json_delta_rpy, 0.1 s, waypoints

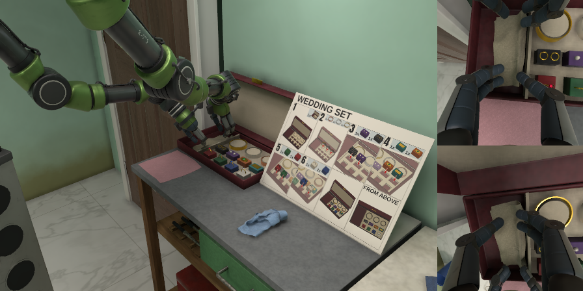R 733 -114 854, 26 -1 -97, -36 -93 -8, 20, tips 0 -19 145, 12 18 147, -12 18 147. L 631 -74 852, 49 -11 -87, -36 -93 -9, 20, tips 0 19 145, 12 -18 147, -12 -18 146. Camera -424 -798 1514, 75 46 -47, 51 -86 -4

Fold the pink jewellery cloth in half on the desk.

{"right": {"position": {"x": -4.1, "y": 8.4, "z": 22.7}, "thumb": {"thumb_x": 0.0, "thumb_y": -0.6, "thumb_z": 0.1}, "index": {"index_x": 0.0, "index_y": 0.6, "index_z": -0.1}, "middle": {"middle_x": 0.0, "middle_y": 0.4, "middle_z": -0.5}}, "left": {"position": {"x": -8.8, "y": 11.1, "z": 22.0}, "rotation": {"roll": -0.4, "pitch": 0.2, "yaw": 0.0}, "thumb": {"thumb_x": 0.0, "thumb_y": -0.1, "thumb_z": 0.3}, "index": {"index_x": 0.0, "index_y": -0.1, "index_z": -0.5}, "middle": {"middle_x": 0.0, "middle_y": -0.2, "middle_z": 0.1}}}
